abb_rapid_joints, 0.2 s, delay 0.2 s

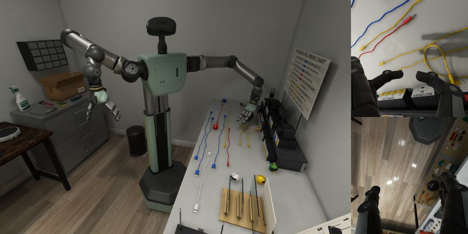R joints 31 130 -26 136 -72 31 56, 271 -468 367, -1 0 -100, 42 91 0, 126, tips 0 -75 145, 23 74 147, 0 74 147, -23 74 147. L joints 92 83 -115 88 -63 17 14, 419 523 109, 4 -28 -96, -14 95 -29, 24, tips 0 22 129, 23 -101 130, 0 -20 131, -23 -101 130. Torso joints 816. Base. Camera 1130 -530 764, -77 44 -46, 51 86 -2
T_ROB_R: MoveAbsJ [31.3,130.1,-26.2,135.9,-71.7,30.9,56.0], vmax, fine, tool0;
T_ROB_R: g_MoveTo 126.1;
T_ROB_R: Set_thumb [0.0,-75.3,145.1];
T_ROB_R: Set_index [23.0,73.7,146.7];
T_ROB_R: Set_middle [0.0,73.7,146.7];
T_ROB_R: Set_ring [-23.0,73.7,146.7];
T_ROB_L: MoveAbsJ [91.7,83.2,-114.6,88.0,-62.9,17.2,13.9], vmax, fine, tool0;
T_ROB_L: g_MoveTo 23.7;
T_ROB_L: Set_thumb [0.0,21.8,128.5];
T_ROB_L: Set_index [23.0,-101.5,130.3];
T_ROB_L: Set_middle [0.0,-19.7,130.6];
T_ROB_L: Set_ring [-23.0,-101.3,130.4];
Set_torso [815.6];
Set_base [0.0,0.0,0.0];

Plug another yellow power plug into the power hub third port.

T_ROB_R: MoveAbsJ [31.6,130.3,-26.4,136.1,-71.7,31.0,56.0], vmax, fine, tool0;
T_ROB_R: Set_middle [0.0,73.6,146.8];
T_ROB_R: Set_ring [-23.0,73.6,146.8];
T_ROB_L: MoveAbsJ [95.9,79.1,-118.9,89.2,-64.9,15.7,7.7], vmax, fine, tool0;
T_ROB_L: g_MoveTo 23.8;
T_ROB_L: Set_thumb [0.0,22.2,128.4];
T_ROB_L: Set_index [23.0,-103.2,129.2];
T_ROB_L: Set_middle [0.0,-20.3,130.6];
T_ROB_L: Set_ring [-23.0,-102.3,129.9];
Set_base [0.0,0.1,0.0];
